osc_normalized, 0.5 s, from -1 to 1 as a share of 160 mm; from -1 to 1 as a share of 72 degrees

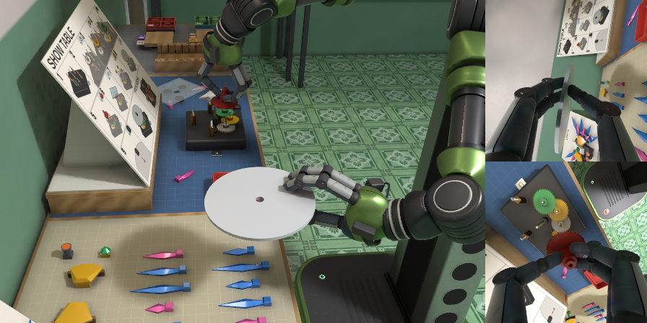R 468 -75 125, -2 2 -100, -86 50 3, 8, tips 0 -12 129, 12 13 131, -12 13 131. L 384 336 177, 88 -45 17, 15 -8 -98, 0, tips 0 9 144, 12 -7 146, -12 -6 146. Base. Camera 528 928 625, -9 -83 -56, -100 9 2

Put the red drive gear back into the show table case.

[0.077, -0.217, -0.060, 0.006, 0.010, 0.000, 1.00, 0.000, 0.000, 0.000, 0.000, 0.000, 0.000, 0.000, 0.000, 0.000, 0.000, 0.000, 0.000, 0.000, 0.000, 0.000, 1.00, 0.000, 0.000, 0.000, 0.000, 0.000, 0.000, 0.000, 0.000, 0.000, 0.000, 0.000, 0.000]
